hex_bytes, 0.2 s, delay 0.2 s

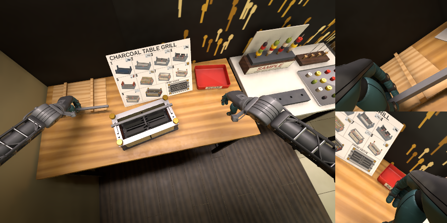R 268 632 297, 0 100 0, -17 0 99, 36, tips 15 21 125, 24 72 125, 7 72 125, -10 41 66. L -475 741 342, -1 100 6, 21 6 -97, 7, tips 15 -36 124, 24 -56 125, 7 -58 125, -10 -41 60. Base. Head 1 66. Camera 826, 0 91 40, 100 0 0

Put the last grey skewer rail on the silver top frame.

800800800800800800A018008008008008008008008008008008008009D58E86CE7FB7F47BDFFF800800800800800800800800800800800800800800800800800
